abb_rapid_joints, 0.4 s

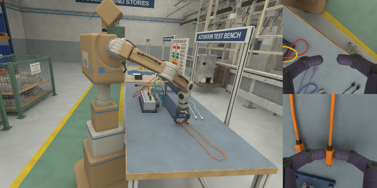R joints 64 46 -93 60 -52 -2 -63, 445 -411 8, 15 10 -98, -96 25 -12, 9, tips 0 -13 129, 0 12 129. L joints 113 61 -110 127 -83 9 82, 303 360 239, 0 0 -100, -29 96 0, 22, tips 0 19 130, 0 -19 131. Torso joints 594. Base. Camera -317 -1133 550, 48 82 -32, 87 -48 5
T_ROB_R: MoveAbsJ [63.8,45.6,-92.8,60.4,-52.0,-1.6,-62.8], vmax, fine, tool0;
T_ROB_R: g_MoveTo 9.3;
T_ROB_R: Set_thumb [0.0,-13.4,128.9];
T_ROB_R: Set_index [0.0,12.5,128.9];
T_ROB_L: MoveAbsJ [113.3,61.0,-109.9,127.3,-83.3,8.9,82.0], vmax, fine, tool0;
T_ROB_L: g_MoveTo 21.8;
T_ROB_L: Set_thumb [0.0,19.4,130.2];
T_ROB_L: Set_index [0.0,-18.9,130.5];
Set_torso [593.8];
Set_base [0.0,0.0,0.0];

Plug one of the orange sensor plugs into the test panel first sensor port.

T_ROB_R: MoveAbsJ [60.8,63.8,-89.0,96.9,-54.6,-14.3,-49.3], vmax, fine, tool0;
T_ROB_R: g_MoveTo 0.0;
T_ROB_R: Set_thumb [0.0,0.6,120.9];
T_ROB_R: Set_index [0.0,-8.5,115.9];
T_ROB_L: Set_thumb [0.0,19.8,130.3];
T_ROB_L: Set_index [0.0,-19.5,130.8];
